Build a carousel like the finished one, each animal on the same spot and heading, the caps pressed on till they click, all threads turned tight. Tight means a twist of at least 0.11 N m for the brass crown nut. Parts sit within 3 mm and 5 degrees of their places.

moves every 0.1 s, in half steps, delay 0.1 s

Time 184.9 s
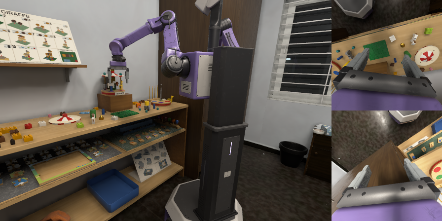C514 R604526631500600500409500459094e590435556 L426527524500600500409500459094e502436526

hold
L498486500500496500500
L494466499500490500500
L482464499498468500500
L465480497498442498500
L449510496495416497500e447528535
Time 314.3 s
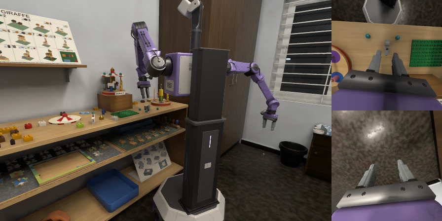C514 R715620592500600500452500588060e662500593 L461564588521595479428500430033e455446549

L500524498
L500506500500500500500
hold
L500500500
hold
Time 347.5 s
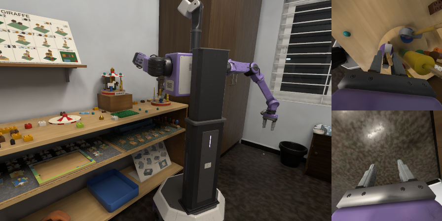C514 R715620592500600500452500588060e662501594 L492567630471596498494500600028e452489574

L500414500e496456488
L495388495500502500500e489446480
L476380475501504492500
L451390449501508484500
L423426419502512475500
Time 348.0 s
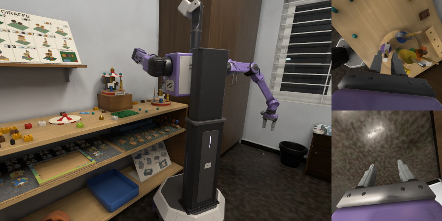C514 R715621592500600500452500588060e662501593 L490548629473596499495500600028e446478568

L403462396503514469500e358508368
L393496383503516469500e357540348
L390514380506516471520e370560332
L392526379506516477500e393566318
L392534379507514481500e420566312
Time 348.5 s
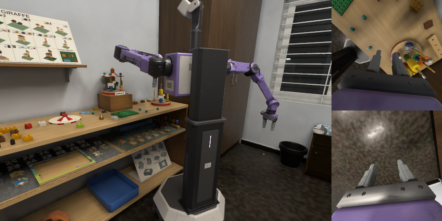C514 R715620592500600500452500588060e662501593 L473542610491599504504497600047e423481545

L392540379508514485500e445568304
L392544377508514489500e470570296
L392546379509514493500
L392548379512512498500
L390548380515512504500
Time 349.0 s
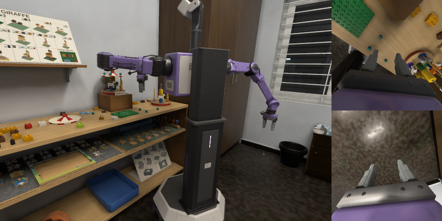C514 R715620592500600500452500588060e662500593 L449550584503599512514488598048e413497497

L390550380518510509500
L388550382521508517500
L387548384522504525500
L383544385526502534500e651560343
L379538385529498544500
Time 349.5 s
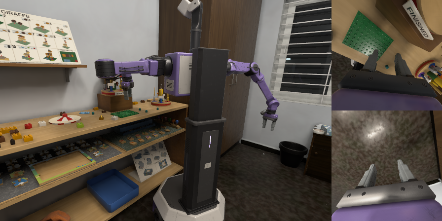C514 R715620592500600500452500588060e662500593 L426560560495596526522476595048e434508459

L371530389533492554500e689562385
L366518392532486564500e678524411
L356500395528480573500e634462438
L351482400522474577500e581412461
L346464411511472573500e531424481
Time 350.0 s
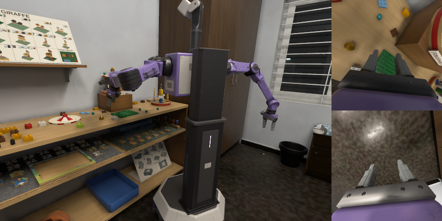C514 R715620592500600500452500588060e662501593 L399564538456579543526466590048e465509441

L346452421502468562500e500478498
L343450427489466544500e465514512
L341452430480462529500e435518524
L340466432471462511500e406498535
L342480436465462495500e384480551
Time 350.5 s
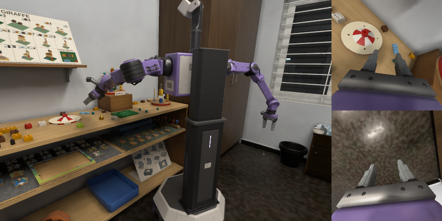C514 R715621592500600500452500588060e662501594 L368556521423559526516478596048e459506443

L357516443465468483500e377478566
L379550454468472477500
L418568470478482479500
L453568485
L481548495495494495500
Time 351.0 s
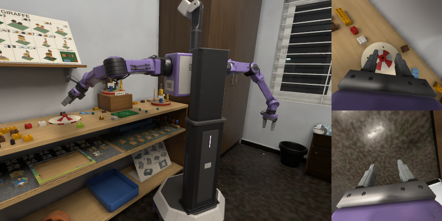C514 R715620592500600500452500588060e662501594 L344561511427569499497498600048e441503453

hold
hold
hold
hold
hold
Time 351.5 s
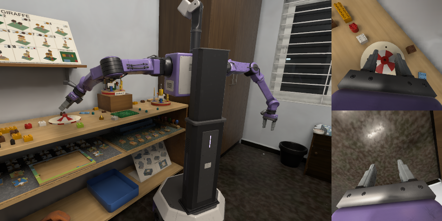C514 R715620592500600500452500588060e662501594 L342567510429570496494500600048e437503455

L500522502
L500544502
L500560502
L500558500
L500542502
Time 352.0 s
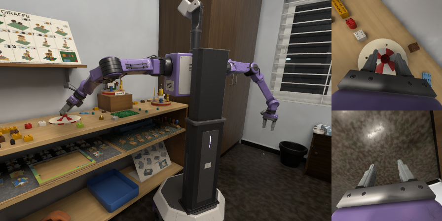C514 R715620592500600500452500588060e662501594 L342574510429570496494500600048e435503457

hold
hold
hold
hold
L500500500500502500460
L500500500500502500460
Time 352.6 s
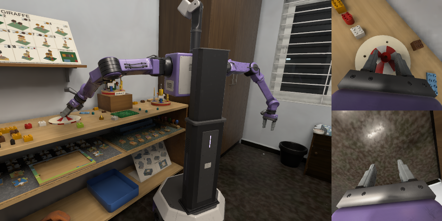C514 R715620592500600500452500588060e662501594 L342577510429570496494500600048e434504458

L500500500500500500460
L500500500500500500490
L500496500500500498490
L504478501500500498490
L513456506501502496500
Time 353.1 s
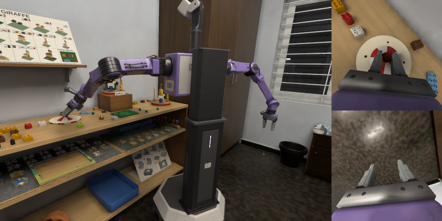C514 R715620592500600500452500588060e662501594 L342577510430571496495500600027e434504458

L542438522500506488500
L579434538501512478500
L614444557499518466500
L638458567498524460500
L649468574497526456500e520486487
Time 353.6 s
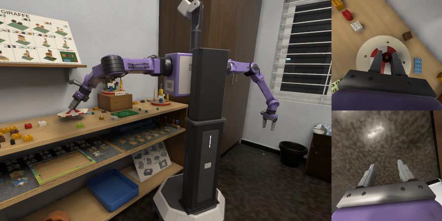C514 R715620592500600500452500588060e662501594 L358565518442581502503500600027e440500453

L655472575497528456500e511490494
Re500500500 L657472574495530456500e498490500
Re500500502 L657470574493530459500e489488510
L657468574490532461500
L657468574488532463500
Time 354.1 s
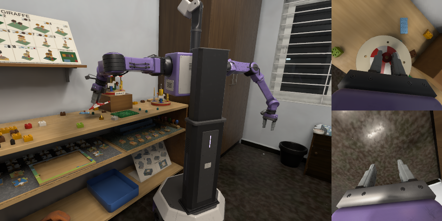C514 R715620592500600500452500588060e662501594 L389559534468595508523500597027e440498453

L655466575488532465500
L654464575489532467500
L652462575489534471500
L650460578488536476500
L646460580489536481500
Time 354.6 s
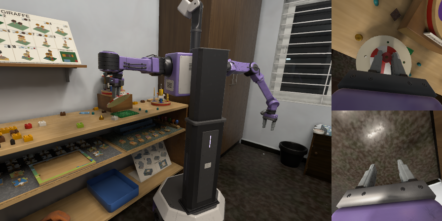C514 R715620592500600500452500588060e662501594 L419552549490599505545500589027e430496463

L645460583492536485500
L641458585494538489500
L639456587495538493500
L636454590497538496500
L632454595502538500500e456514687
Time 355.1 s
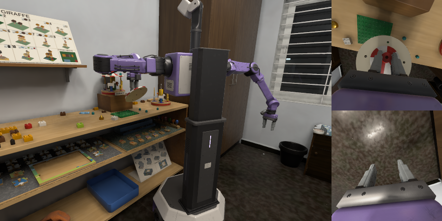C514 R715620592500600500452500588060e662501594 L448543566498600501567501575027e415499490

L627454600507538505500e480508693
L626456604511538508500
L622454608516538510500
L619454613520538511500e538480678
L616454617524536512500e555484668
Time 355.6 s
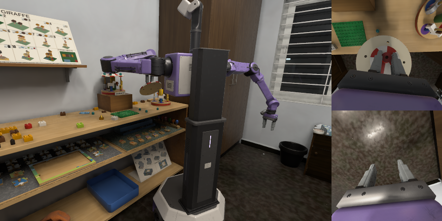C514 R715620592500600500452500588060e662501594 L472534588494599509584501554027e414498529

L612456622528536514500
L611456628535536515500
L608458633539536514500e582506625
L606464635543534514500e588520612
Re500498500 L605468639546532511500e590542599
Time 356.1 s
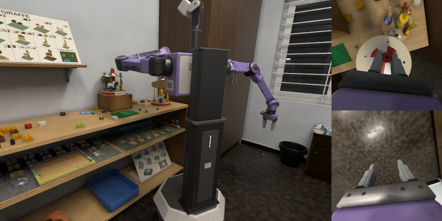C514 R715620592500600500452500588060e662501594 L494526614488594533595501532027e429497558

L603474642548532511500e595556586
L602480644550532508500e590568571
L594488637550528506500e586570555
L584498624547526505500e573566539
L561516592537518504500e546556519
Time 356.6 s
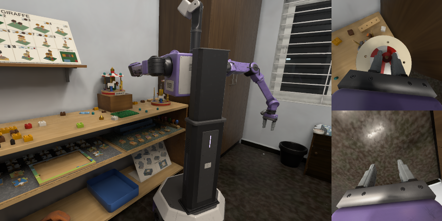C514 R715621592500600500452500588060e662501594 L514523642493578562599500511027e447508573

L535532557525512502500e525546506
L515530528
hold
hold
L500502500
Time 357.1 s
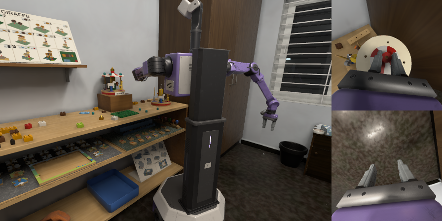C514 R715620592500600500452500588060e662501594 L519527649496571571600500506027e451514574

hold
hold
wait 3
L475498498
L449498496
L414498495e439512459
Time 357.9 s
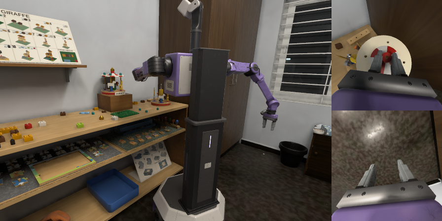C514 R715621592500600500452500588060e662501594 L518527649495571571600500506027e448514572

L392500493e429518446
L379500493e421516435
L379502493e427510435
L400504493e440512441
L426508493
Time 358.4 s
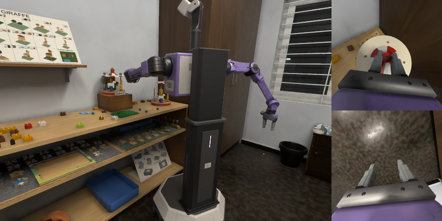C514 R715620592500600500452500588060e662501594 L496527648496571571600500506027e434517560

L457508497
hold
hold
hold
hold
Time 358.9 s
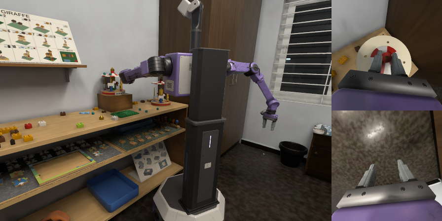C514 R715621592500600500452500588060e662501594 L488529647495571571600500506027e431518557

L500502498
L500506498
L500510498
L500512500
L500512500
L500514500
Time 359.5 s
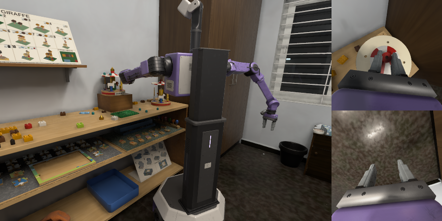C514 R715620592500600500452500588060e662501594 L488530647495571571600500506027e431519556

L500514498
L500514498
L500514498
L500514500
L500514500
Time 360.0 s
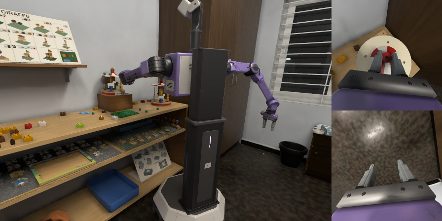C514 R715620592500600500452500588060e662501594 L488533647495571571600500506027e431520555

L500514500
L500512498e501512496
L500512498
L500512498
L500514500
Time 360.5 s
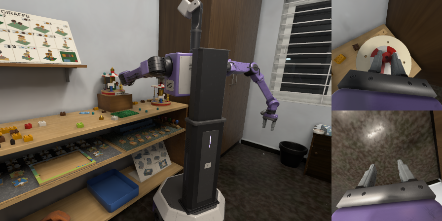C514 R715620592500600500452500588060e662501594 L488536647495571571600500506027e431522555

L500514500
L500514500
L500512498
L500512498
L500512498
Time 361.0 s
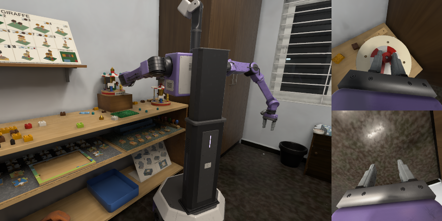C514 R715621592500600500452500588060e662501594 L488539647495571571600500506027e431523554

L500514500
L500514500
L500514500
L500512498e501512496
hold
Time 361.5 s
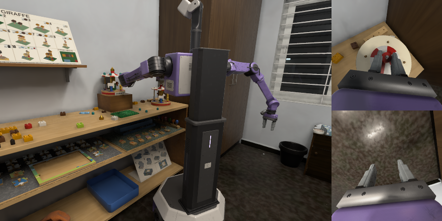C514 R715621592500600500452500588060e662501594 L488542647495571571600500506027e431524553

hold
hold
hold
L500500500500500500500
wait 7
L500500500500500500513
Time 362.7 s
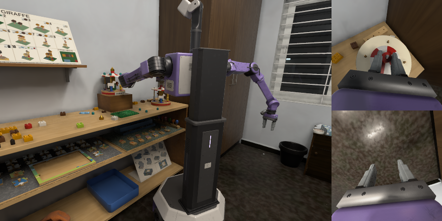C514 R715620592500600500452500588060e662501594 L488542647495570571600500506027e431524553

hold
hold
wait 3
L500478500
L497456496498500500500
L490430477490496500500e494462511
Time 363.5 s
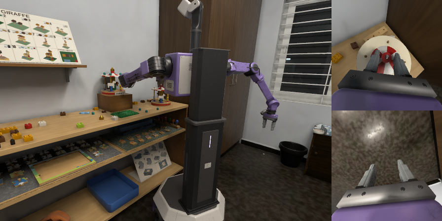C514 R715620592500600500452500588060e662501594 L488540647495570571600500506040e431523554

L480426449477492497500
L461448407459486496500
L445482371442482493500
L431510347434478492500e447436444
L424522338433476488494e444444424
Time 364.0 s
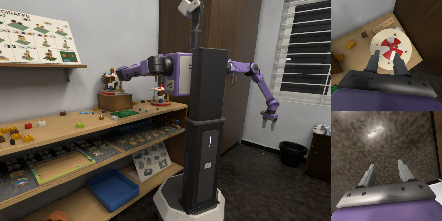C514 R715621592500600500452500588060e662501594 L481531629493587549599500515040e424511550

L418526339435472488500e443452410
L412526342441470487500e447456395
L405526349447470486500e453468382
L400524356457468486500
L392524365468468487500
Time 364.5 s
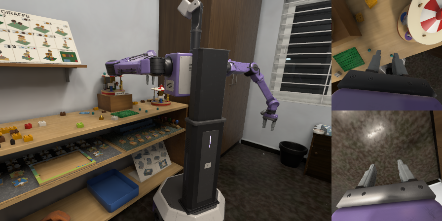C514 R715621592500600500452500588060e662501594 L465536600495599515595500532034e416504534

L383524375476466492500
L375524388487466496500
L366524397498468500500
L360524409507468507500
L353524416516470512500
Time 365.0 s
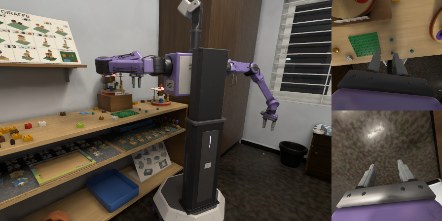C514 R715620592500600500452500588060e662501594 L438541575498600504584499555034e414500494

L348522425521470519500
L345520431526472524500e568472364
L342522438531474530500
L341528440534476533500
L341540444534478535500
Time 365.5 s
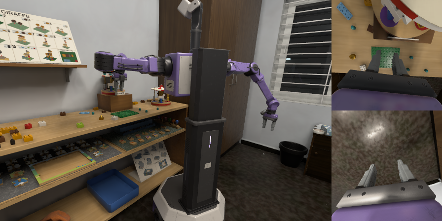C514 R715620592500600500452500588060e662501594 L407546561480596520571500570034e427495466

L346552447534480537500
L348562449533480539500
L355570452533482539500
L376580459528486536500
L402590467523490529500
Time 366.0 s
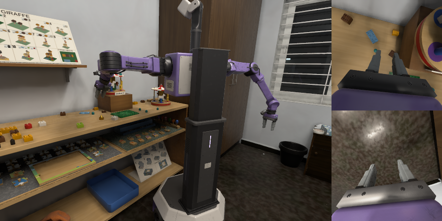C514 R715620592500600500452500588060e662501594 L377558551453581536561500579034e437497456

L440588479513494518500
L470576491
L490548498
L498524500
hold
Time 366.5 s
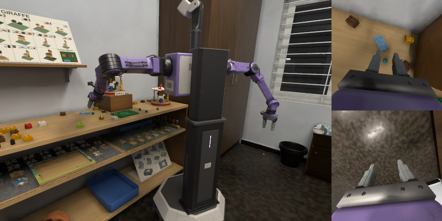C514 R715620592500600500452500588060e662501594 L369572548446575539559500581034e435500457

hold
hold
L500522502
L500544502502500502500
L500558502
L500558500
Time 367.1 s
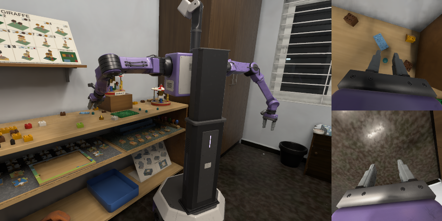C514 R715621592500600500452500588060e662501594 L369576548446574539559500581034e434501459

L500540500500500500500
L502522500
hold
hold
hold
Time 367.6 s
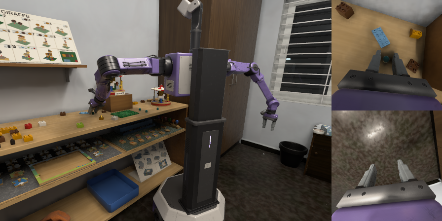C514 R715620592500600500452500588060e662501594 L370582548445574539559500581034e432502460

hold
L500500500500500500466
hold
hold
hold
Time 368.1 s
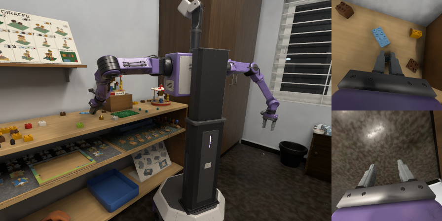C514 R715620592500600500452500588060e662501594 L370582548445574539559500581016e432502460

L500488500
L502464500500498498500
L515430504497492496500
L536400509494484491500
L563382516490476485500
L591376522486466478500
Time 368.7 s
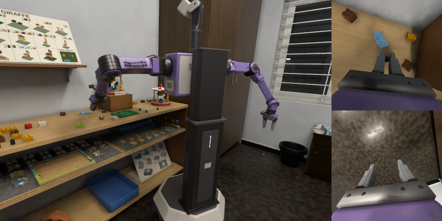C514 R715620592500600500452500588060e662501594 L373571549446576535554500584016e435500457

L612384529485456472500
L629396534485446466500
L640414543486438462500
L652430551490430459500
L657448560493422457500
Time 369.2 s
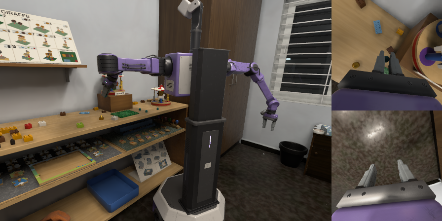C514 R715620592500600500452500588060e662501594 L396550555456589511522499597016e426499468

L661464570499414456500
L659478582503404457500
L656484593510396460500
L648486604513390466500
L637486612516384471500e480504643
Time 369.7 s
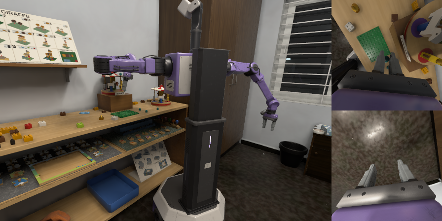C514 R715620592500600500452500588060e662501594 L428543571484598494459499591016e413500497

L622486621517380479500e492500641
L605484625516378485500e506494639
L589484630511376492500e516482639
L577486632504376497500e529472643
L569486633496376501500e543458645
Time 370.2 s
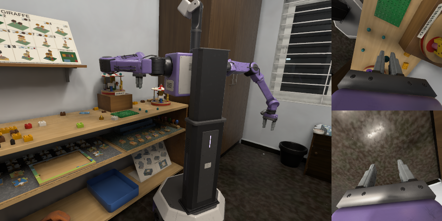C514 R715620592500600500452500588060e662501594 L450540596499600497405500531016e414498526

L563484632488376500500e559452647
L557484633479378495500e572452638
L555484633474378490500e586458632
L557484633469380483500e596466623
L560482634467384473500e603484611
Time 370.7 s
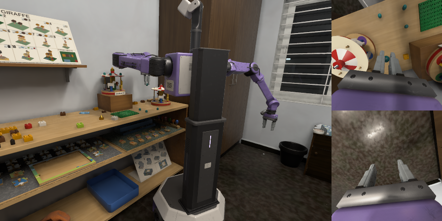C514 R715621592500600500452500588060e662501594 L462537622509599486414500449016e428489555

L566482635470386462500e605500603
L570482637472390454500e607518590
L574484636477394447500e603532577
L576486634485400442500e588540559
L564500613492418449500e562542537
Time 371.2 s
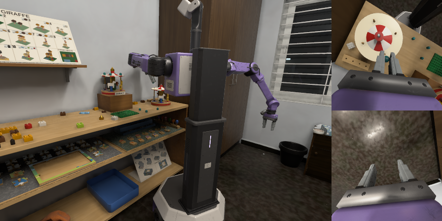C514 R715621592500600500452500588060e662501594 L476534649548586487474500403016e449492574

L545522578496444464500
L523534545501468480500
hold
hold
hold
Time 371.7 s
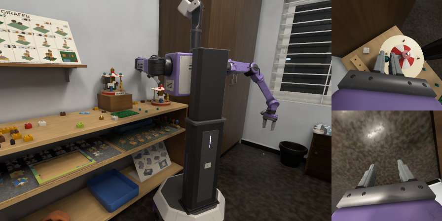C514 R715620592500600500452500588060e662501594 L483537662567574504506500400016e453497576

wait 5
L500500500
hold
hold
L512508498
L526514496
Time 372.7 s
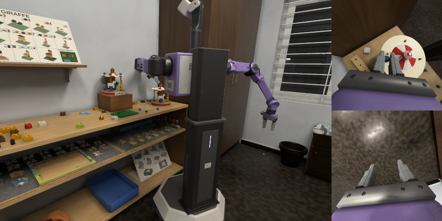C514 R715621592500600500452500588060e662501594 L483538662567574504506500400016e453497576

L536520494
L536520494
L524514496
L512508498
hold
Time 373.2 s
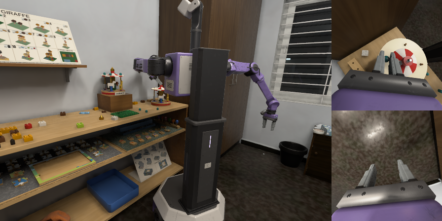C514 R715621592500600500452500588060e662501594 L489541662567574504506500400016e451498575

hold
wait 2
L500504498
L500508498
L500510498
L500508500
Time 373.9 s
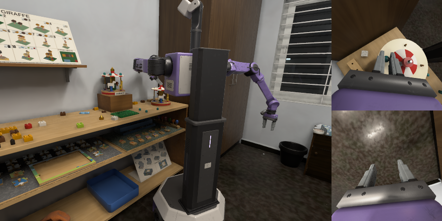C514 R715621592500600500452500588060e662501594 L490542661567574504506500400016e451498575

L500508500
L500506500
L500508500
L500506500
hold
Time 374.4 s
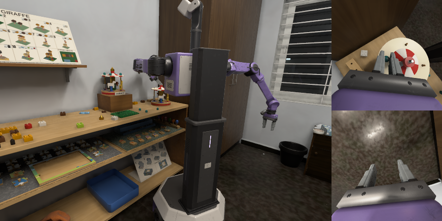C514 R715621592500600500452500588060e662501594 L490544661567574504506500400016e451499575

L500502500
hold
hold
L500508500
L500514500
L500520500
